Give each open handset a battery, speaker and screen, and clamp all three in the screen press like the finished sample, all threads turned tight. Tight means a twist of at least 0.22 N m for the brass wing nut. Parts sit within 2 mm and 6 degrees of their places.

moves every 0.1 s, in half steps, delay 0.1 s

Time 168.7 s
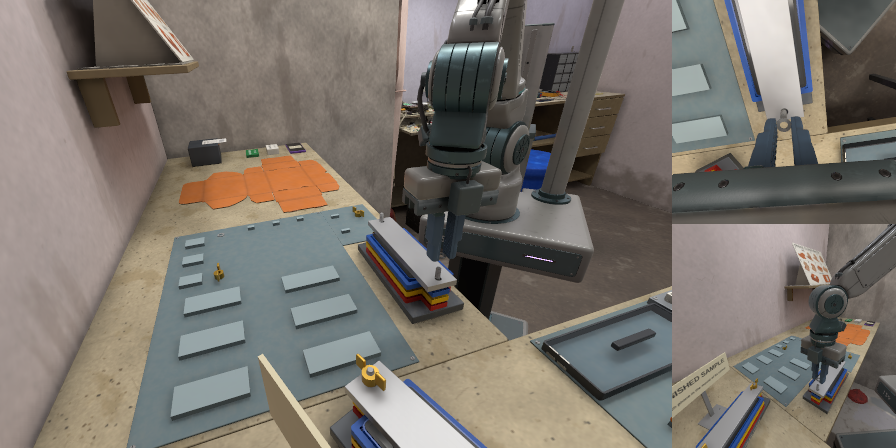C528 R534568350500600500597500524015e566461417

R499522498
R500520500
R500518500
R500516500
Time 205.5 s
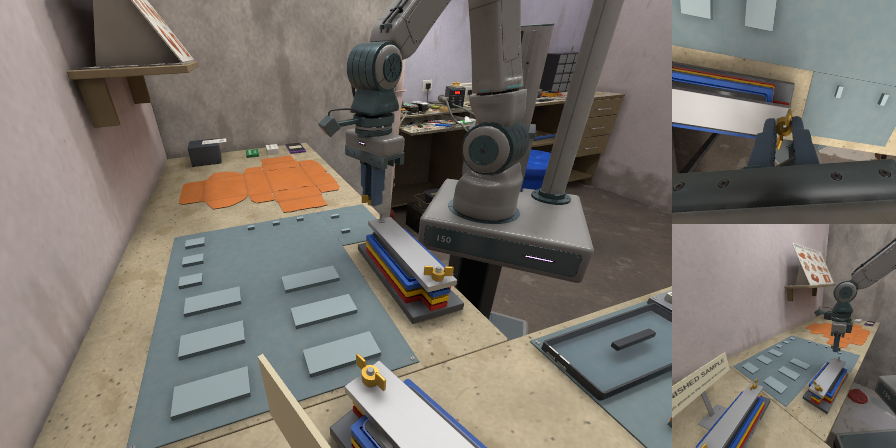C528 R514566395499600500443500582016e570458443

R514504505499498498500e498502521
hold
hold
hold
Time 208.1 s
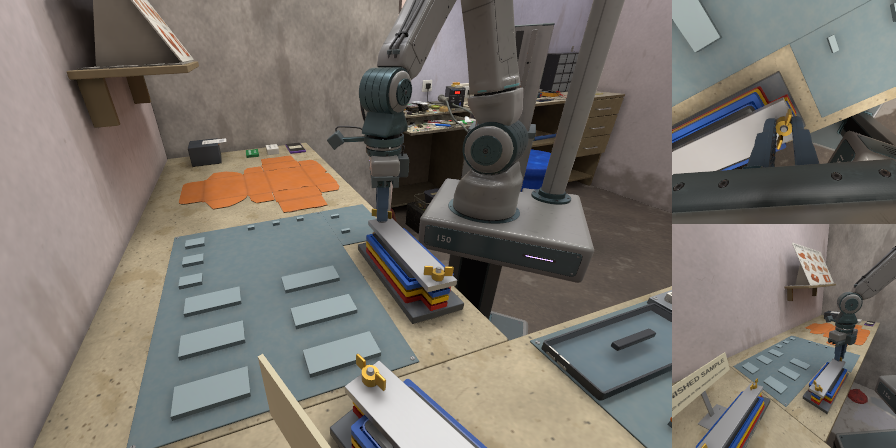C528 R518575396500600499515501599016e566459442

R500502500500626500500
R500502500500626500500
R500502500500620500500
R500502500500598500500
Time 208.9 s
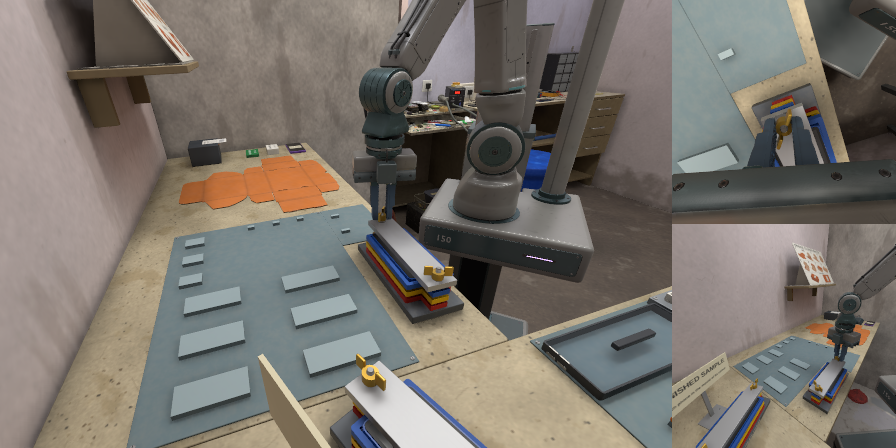C528 R518575396500600500600501502016e570458436

hold
R500502500500500500534
hold
hold
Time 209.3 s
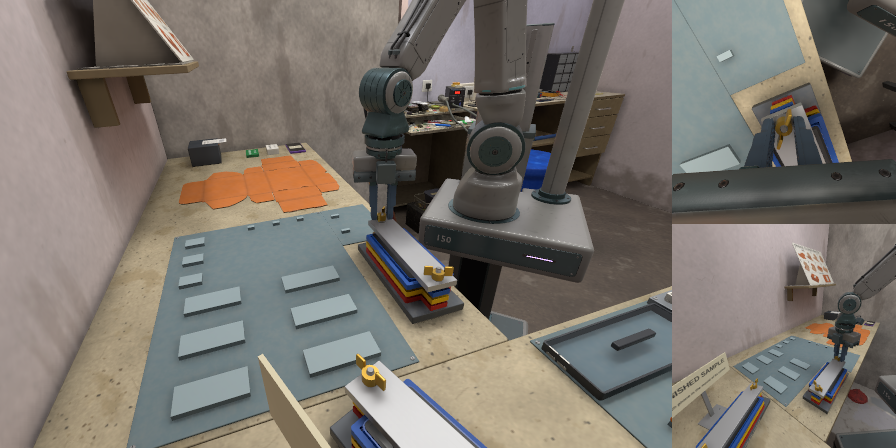C528 R518575396500600500600500501036e570458436

hold
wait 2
R494490502
R488482501
R484484499
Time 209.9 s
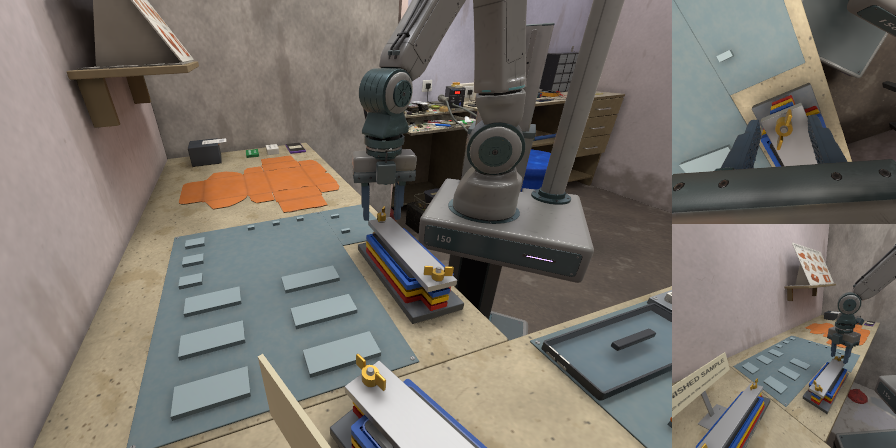C528 R517575396500600500600500501050e570458436

R485492496
R486498488
R488498477
R486500471
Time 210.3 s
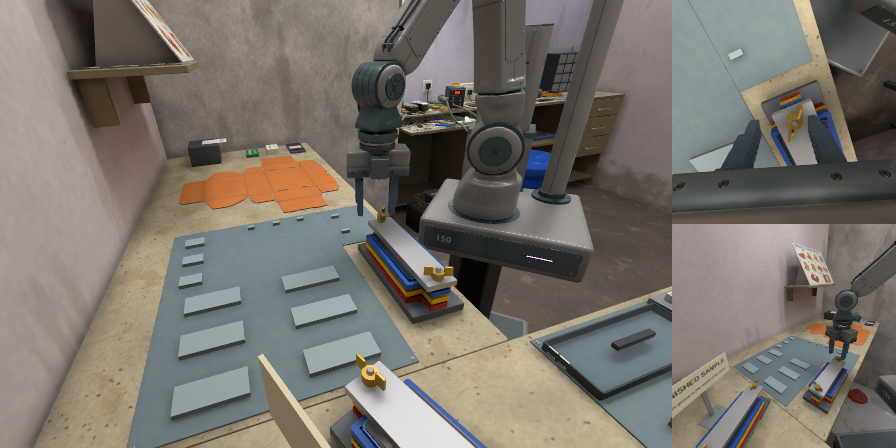C528 R514573395500600500600500501050e569458436

R478500477e455512513
R472500489e459512515
R470500502
R472500516
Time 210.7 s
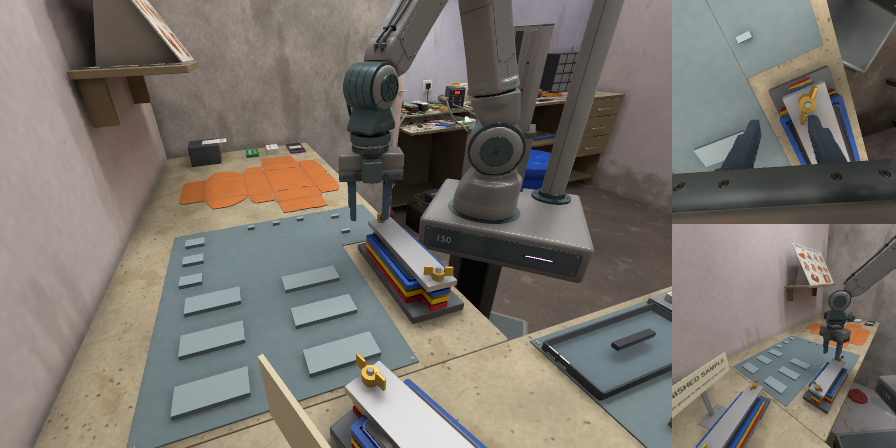C528 R511573391500600500600500501051e561460439

R476500528
R487500537
R498500541500500500500
R511500539
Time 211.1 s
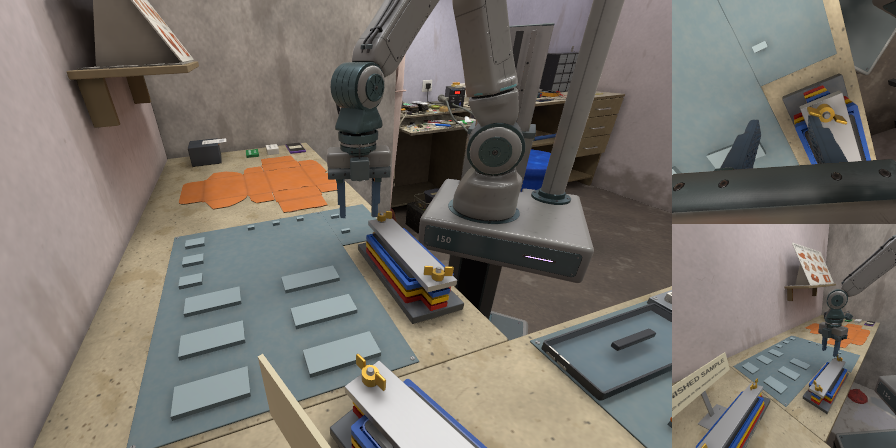C528 R506573395500600499600500501050e560460440

R521502532
R529500516
R532500504
R531500488
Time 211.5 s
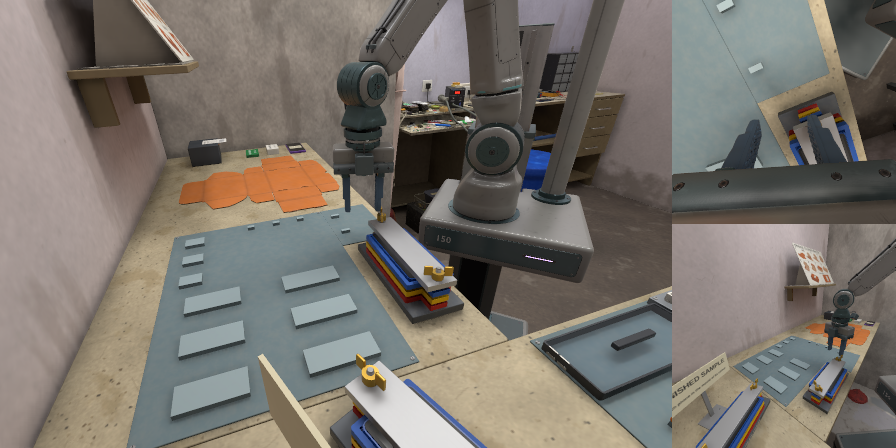C528 R509573401499600499600501501049e567458439

R527500475
R516500464
R505500459
R494500458
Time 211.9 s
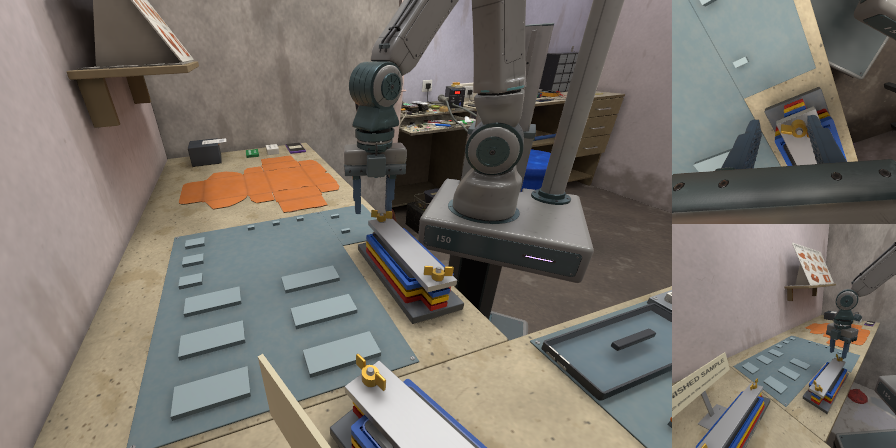C528 R514573398499600500600501501049e569458437

R482500466
R474502482
R468500494
R469500508
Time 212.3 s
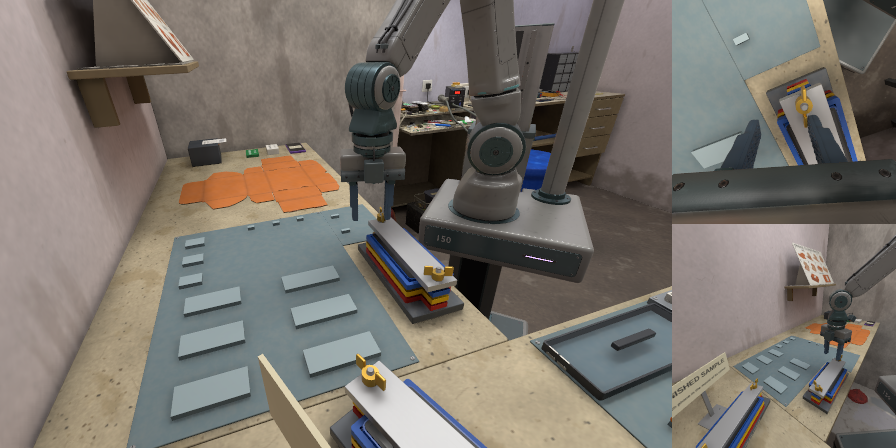C528 R512573391500600500600500501051e562460438

R471500521
R482500536
R492500540
R505500541
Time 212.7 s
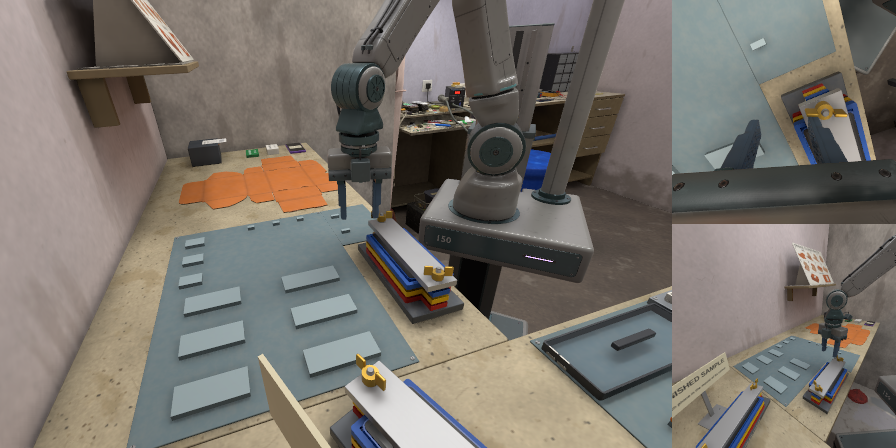C528 R506573394500600499600500501051e559460440

R516500535
R527500523
R530502510
R527502500
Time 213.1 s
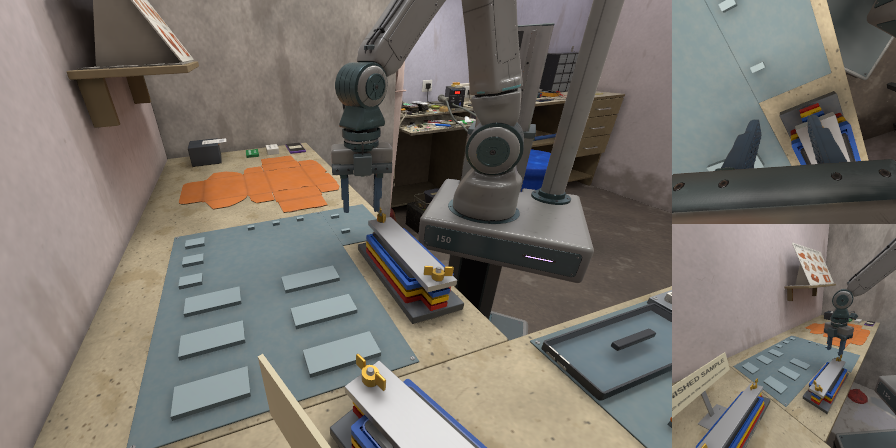C528 R509573401500600499600500501049e566459439

R522500496
R511500495
R505500496
hold
